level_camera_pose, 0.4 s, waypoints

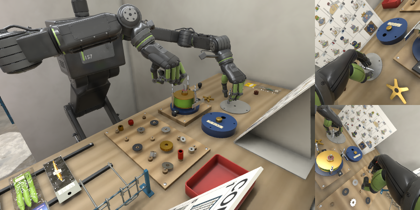R 19 234 534, 1 100 1, 92 0 -40, 16, tips 17 25 106, 17 69 108, 6 43 74, -10 40 66, -21 39 59. L 281 368 690, 0 100 1, -43 -1 90, 20, tips 15 -30 124, 24 -64 125, 6 -64 125, -10 -40 66, -21 -39 60. Base. Camera 408, -3 49 87, 100 7 0
R505559384501600501592500460016t500500500i500500500m500500500r500500500l500500500 L570592422500600501457499590020t500500500i500500500m500500500r500500500l500500500 B500500500

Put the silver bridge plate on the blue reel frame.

R505559383i501500500r500500499 L570598423500600501457499590020
